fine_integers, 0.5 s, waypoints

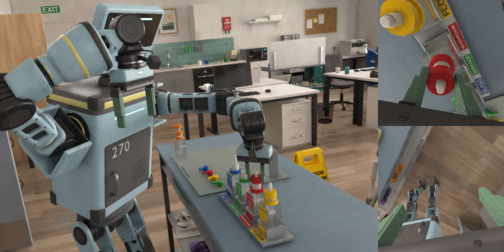R 361 -270 1334, 0 0 -100, 0 -100 0, 110. L 524 128 1023, -1 12 -99, -100 -4 1, 37. Base. Camera 886 -921 1515, -49 84 -25, 87 48 -9
36138,-26966,133433,-31409,34,-29,11000,52354,12773,102330,-22064,21193,1384,3716,0,0,0

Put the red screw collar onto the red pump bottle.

36104,-26878,133470,-31412,35,-37,11000,52319,13104,101927,-22669,21805,179,2740,-2,-7,0
